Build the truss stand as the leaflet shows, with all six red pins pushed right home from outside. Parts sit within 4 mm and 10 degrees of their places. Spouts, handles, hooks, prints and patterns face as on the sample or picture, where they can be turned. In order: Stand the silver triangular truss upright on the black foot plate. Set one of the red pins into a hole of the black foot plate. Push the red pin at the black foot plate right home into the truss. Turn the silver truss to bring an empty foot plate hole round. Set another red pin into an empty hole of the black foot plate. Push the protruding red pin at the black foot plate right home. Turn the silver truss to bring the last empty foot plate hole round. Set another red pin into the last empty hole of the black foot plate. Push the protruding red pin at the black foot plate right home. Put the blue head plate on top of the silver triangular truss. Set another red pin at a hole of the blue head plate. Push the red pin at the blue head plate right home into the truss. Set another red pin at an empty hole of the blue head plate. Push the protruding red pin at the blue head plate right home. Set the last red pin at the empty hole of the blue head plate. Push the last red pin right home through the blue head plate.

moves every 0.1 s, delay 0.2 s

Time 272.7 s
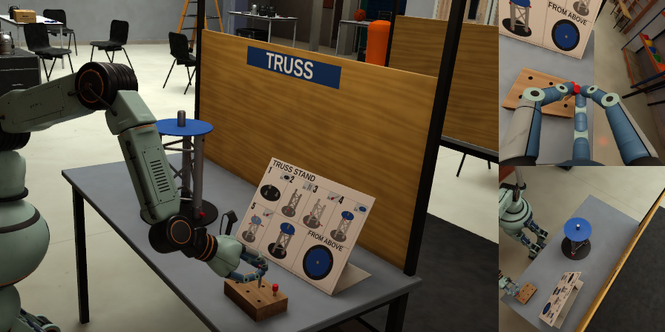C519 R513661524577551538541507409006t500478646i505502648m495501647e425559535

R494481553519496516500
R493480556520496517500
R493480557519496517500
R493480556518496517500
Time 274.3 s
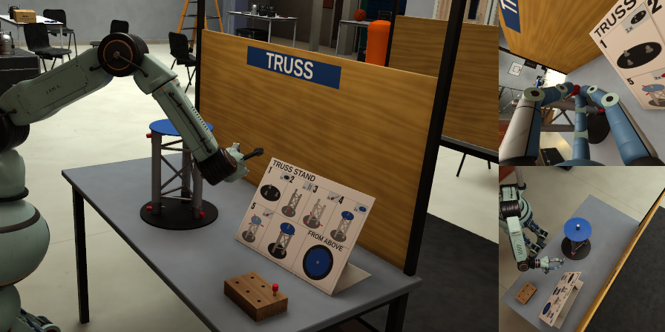C519 R497629617519528594493596473006t500478646i505502648m495501647e427548570

R482498519502499502500
R489500510
R493500506
hold
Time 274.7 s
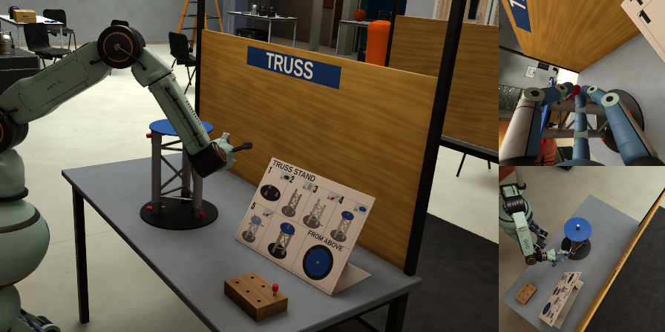C519 R487627631515523596486597479006t500478646i505502648m495501647e424544578

hold
hold
hold
hold
R498499502
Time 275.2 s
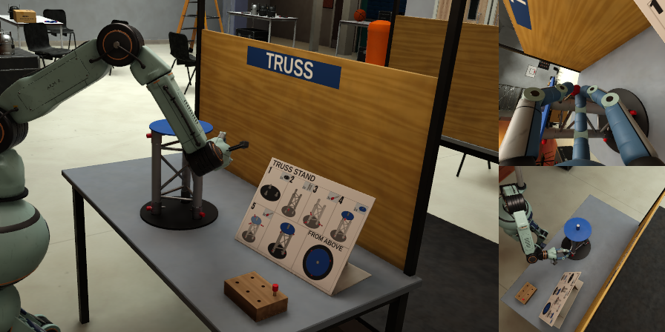C519 R486627632515523596486597479006t500478646i505502648m495501647e424544578

R497499504
R495498506500501501500
R493498508
R492498508
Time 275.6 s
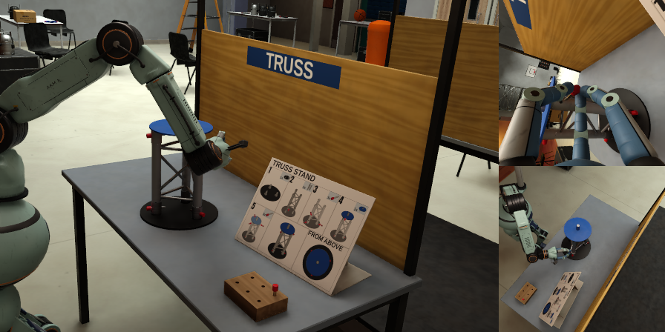C519 R485626634515523596486597479006t500478646i505502648m495501647e423543579

R492499507
R493500506
R494500506
R494499505
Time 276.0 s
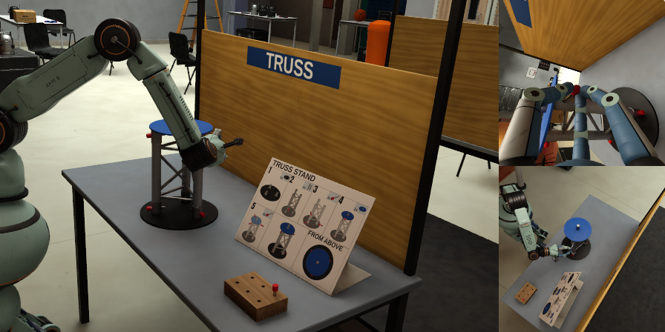C519 R481626637515523596485597479006t500478646i505502648m495501647e421541581

R494499504
R495500503
R496500504
hold
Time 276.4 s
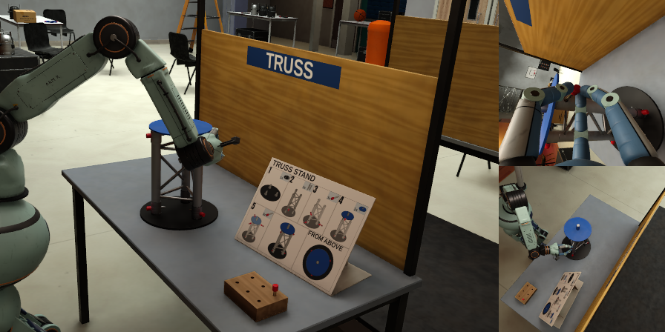C519 R480625638516523596484597480006t500478646i506501648m495501647e420540582

hold
R498501502i477489484
R499501501
R499500501
hold
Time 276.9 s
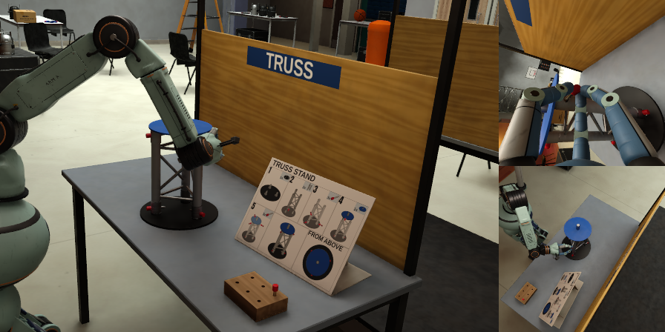C519 R479625638516523596484597480006t500478646i506501648m495501647e420540582

hold
Rt500490500i503504500m497504500
Rt500486503
Rt500486503i503504500m497504500
Rt500486502i501502499m498502500
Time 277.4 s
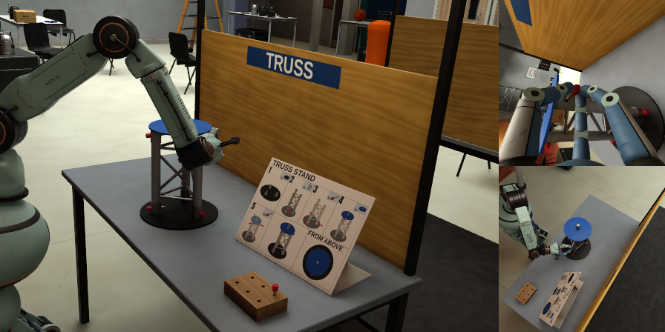C519 R480625638516523596484597480007t500476646i506502648m495501647e420540582

Rt500486501i500500499
Rt500486501
Rt500486500
Rt500486499
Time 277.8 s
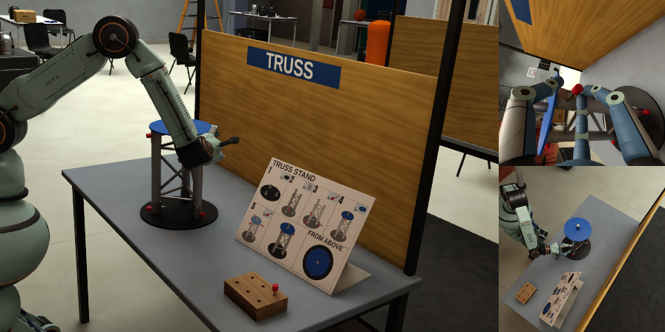C519 R479625639515523596485597479027t500455649i508505647m492505647e420540582

Rt500486499
Rt500486498
Rt500486497
Rt500486497
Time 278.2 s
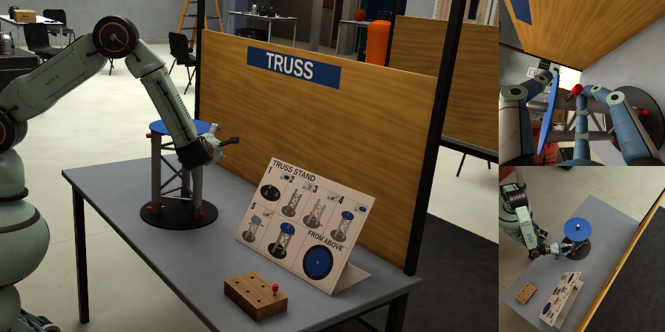C519 R479625639515523596485597479038t500438648i508505647m492505647e420540582

Rt500486496
R501501498t500486495
R503501496t500486494
R505501490t500489495
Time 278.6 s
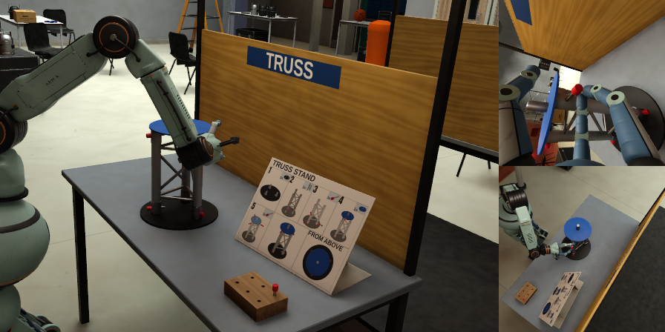C519 R479625639515523596485597479050t500420644i508505647m492505647e420540582

R507501484500500499500t500492497
R508500476499501495500t500494498
R507500471498501490500t500495498
R503500470496501483500t500495498
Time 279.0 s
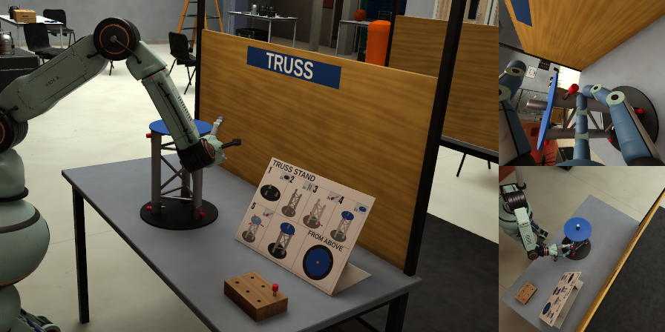C519 R482626633516523596486597479059t500407639i508505647m492505647e421541578

R499501473495501476500t500495497
R494501479493502471500t500495497
R490502485492502468500t500495497
R488502489491502467500
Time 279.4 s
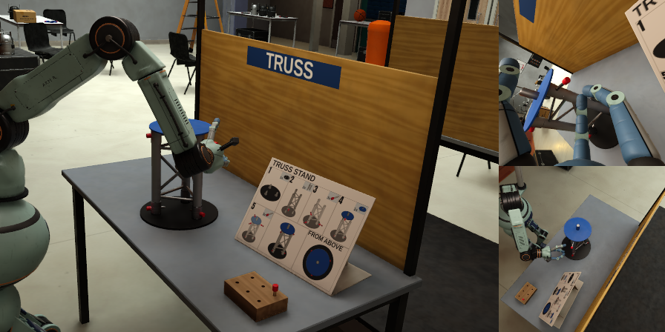C519 R483626622523524595509596474063t500401636i508505647m492505647e421539574

R487503493491502468500t500497499
R487503496490503467500t500497499
R487502498490503467500t500496498
R487501500489503467500t500494496
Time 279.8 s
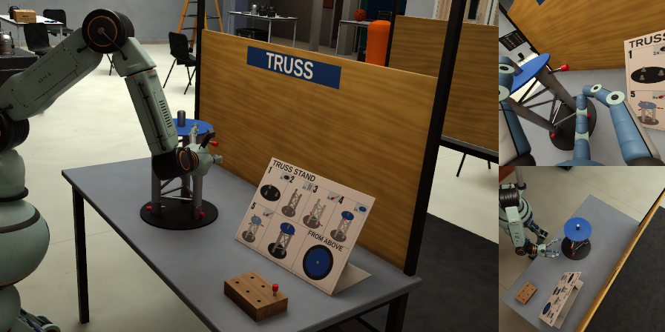C519 R478627617537522590550577461066t500396633i508505647m492505647e417535572

R487501503488504468500t500493494
R488498508488506468500t500492492
R490495512488507469500
R492493514489508473500
